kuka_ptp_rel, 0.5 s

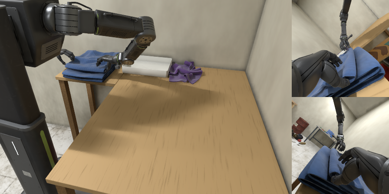R joints 76 47 -123 90 13 38 44, 440 -95 71, 3 56 -83, 5 83 56, 47, tips 12 9 105, 18 69 105, 3 69 105, -11 70 102, -23 72 92. L joints 75 56 -122 94 18 35 40, 443 144 73, 13 -54 -83, -18 81 -56, 47, tips 12 -9 105, 18 -70 106, 3 -69 106, -11 -70 102, -23 -72 92. Torso joints 776. Base. Camera -588 -723 612, 80 27 -54, 32 -95 0

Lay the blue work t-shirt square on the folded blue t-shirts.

R: PTP_REL {A1 -0.06, A2 -1.70, A3 0.80, A4 0.24, A5 0.44, A6 -1.84, A7 0.54}
L: PTP_REL {A1 -0.09, A2 -1.48, A3 0.76, A4 -0.02, A5 0.49, A6 -1.40, A7 0.35}
L: GRIP(47.2)
